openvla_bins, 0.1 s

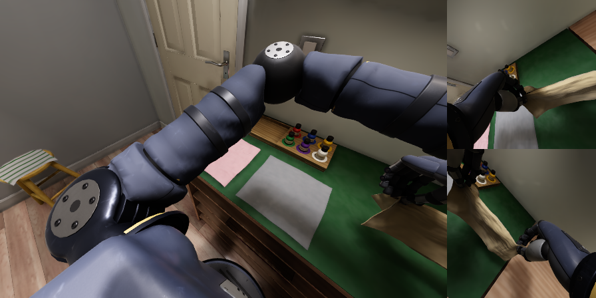R 536 202 214, 0 70 71, 42 -65 64, 2, tips 14 46 123, 20 58 125, 4 67 124, -12 60 122, -27 77 109. L 380 104 310, -1 70 71, -48 62 -62, 0, tips 17 -47 123, 21 -62 125, 4 -54 126, -13 -53 122, -27 -55 110. Base. Camera 490, 0 -70 -72

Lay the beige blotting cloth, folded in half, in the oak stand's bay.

130 123 125 128 128 128 0 128 128 128 128 128 128 128 128 128 128 128 128 128 128 128 130 123 124 128 128 128 0 128 128 128 128 128 128 128 128 128 128 128 128 128 128 128 128 128 128
